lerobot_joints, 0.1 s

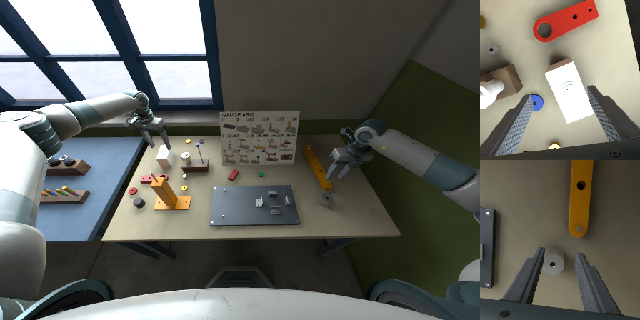R joints 47 62 -53 108 -109 93 38, 533 -420 141, 0 0 -100, 2 -100 0, 46. L joints 84 42 -100 63 92 -75 11, 726 416 141, -1 0 -100, 17 99 0, 82. Torso joints 824. Base. Head 0 50. Camera 134 0 737, 64 0 -77, 0 -100 0
{"right_j1.pos": 46.8, "right_j2.pos": 62.1, "right_j3.pos": -52.9, "right_j4.pos": 107.8, "right_j5.pos": -108.8, "right_j6.pos": 93.3, "right_j7.pos": 37.7, "right_grip.pos": 36, "left_j1.pos": 83.5, "left_j2.pos": 42.1, "left_j3.pos": -100.0, "left_j4.pos": 63.1, "left_j5.pos": 92.3, "left_j6.pos": -75.2, "left_j7.pos": 11.2, "left_grip.pos": 64, "t1.pos": 824.4, "forward.pos": 0.0, "left.pos": 0.0, "turn_left.pos": 0.0, "pan.pos": 0.0, "tilt.pos": 49.9}

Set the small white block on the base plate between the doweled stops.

{"right_j1.pos": 46.8, "right_j2.pos": 62.1, "right_j3.pos": -52.8, "right_j4.pos": 107.9, "right_j5.pos": -108.7, "right_j6.pos": 93.4, "right_j7.pos": 37.7, "right_grip.pos": 36, "left_j1.pos": 82.7, "left_j2.pos": 40.1, "left_j3.pos": -99.5, "left_j4.pos": 56.6, "left_j5.pos": 93.1, "left_j6.pos": -74.7, "left_j7.pos": 20.6, "left_grip.pos": 64, "t1.pos": 823.8, "forward.pos": 0.0, "left.pos": 0.0, "turn_left.pos": 0.0, "pan.pos": 0.0, "tilt.pos": 49.9}
